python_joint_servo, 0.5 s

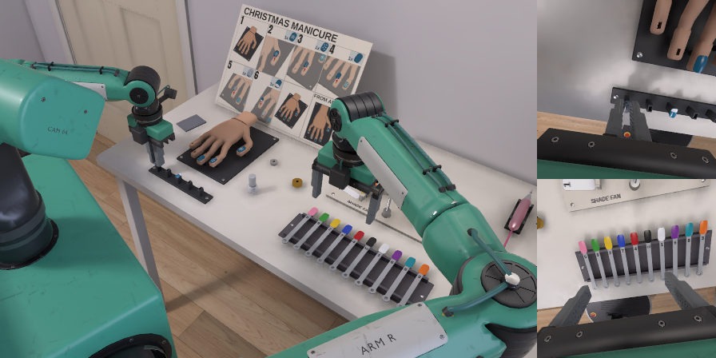R joints 97 20 -89 93 96 -93 57, 579 -16 142, 0 1 -100, 28 -96 -1, 110. L joints 75 91 -81 127 87 -86 52, 396 447 44, 0 0 -100, 27 -96 0, 11. Torso joints 475. Base. Camera 63 -448 793, 45 59 -67, 79 -61 0
right.servo_j([1.687, 0.348, -1.550, 1.624, 1.683, -1.615, 0.997])
right.gripper.move(0.110)
left.servo_j([1.314, 1.580, -1.410, 2.219, 1.516, -1.494, 0.910])
left.gripper.move(0.011)
torso.move(0.475)
base.move(0.000, 0.000, 0.000)

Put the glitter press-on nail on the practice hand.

left.servo_j([1.354, 1.544, -1.321, 2.192, 1.588, -1.602, 0.524])
left.gripper.move(0.009)
